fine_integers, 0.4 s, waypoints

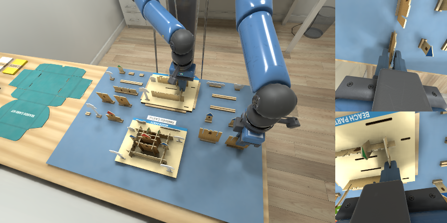R 419 120 888, 0 0 -100, 0 100 0, 2. L 621 365 909, 0 0 -100, -100 0 0, 15. Base. Camera 858 225 1421, -48 -22 -85, -27 96 -9
41900,12027,88760,-24,-31413,11,167,62090,36510,90857,-22189,22221,-4,1454,0,0,0

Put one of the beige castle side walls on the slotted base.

41908,12042,88181,-25,-30552,37,0,62118,36561,90774,-22195,22227,-4,1454,5,9,1
